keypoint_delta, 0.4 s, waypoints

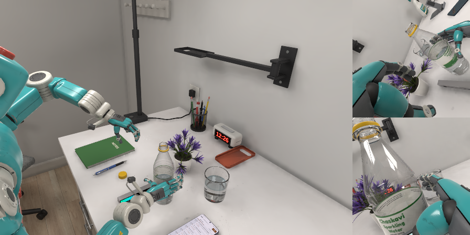R -28 485 558, 6 13 99, 98 -20 -3, 63, tips 11 -24 70, 14 88 70, 3 87 72, -8 87 70, -20 82 56. L -145 402 635, 25 97 -5, -96 25 9, 45, tips 10 -3 82, 15 -58 83, 4 -58 83, -7 -27 43, -14 -25 39. Camera 1334, 1 45 89, 100 -2 0

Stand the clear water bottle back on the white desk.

R498491470t500500500i501498501m500500499r500501500l500501499 L500500500496501501504499500t500500500i500500500m500501500r500500500l500500500
